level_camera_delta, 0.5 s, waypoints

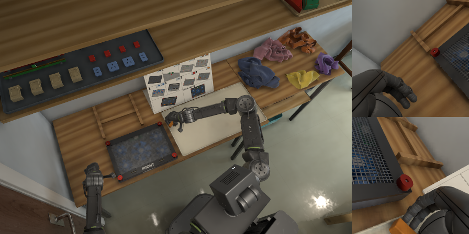R 29 1332 663, 0 100 0, -86 0 52, 21, tips 13 24 103, 20 58 105, 5 58 105, -8 33 55, -18 33 50. L -330 1236 338, 1 100 -1, 49 -1 -87, 38, tips 13 -14 104, 20 -64 105, 5 -65 105, -8 -34 56, -18 -33 50. Base. Camera 1362, 4 88 47, 100 -4 0

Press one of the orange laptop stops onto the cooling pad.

R500502500500501500496t499501501i500497500m500497500r500500500l500499500 L500500500500500500499t500500500i500499500m500499500l501500499 B499500500
